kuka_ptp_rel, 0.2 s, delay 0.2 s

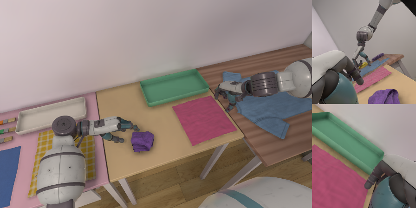R joints 96 64 -97 132 30 -66 79, 580 -198 78, 0 1 -100, 100 7 0, 46, tips 21 13 153, 21 103 155, 8 54 93. L joints 34 44 -5 93 119 -90 -80, 558 293 81, -7 -61 -79, 3 79 -62, 51, tips 21 -7 153, 21 -103 154, 9 -54 93. Torso joints 464. Base. Camera 156 299 751, 60 -20 -77, -33 -95 -1

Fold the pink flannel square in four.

R: PTP_REL {A1 0.00, A2 0.01, A3 0.00, A4 0.09, A5 -0.04, A6 -0.08, A7 0.04}
R: GRIP(46.4)
L: PTP_REL {A1 -2.58, A2 0.81, A3 0.40, A4 6.12, A5 -4.87, A6 7.85, A7 8.38}
L: GRIP(46.2)
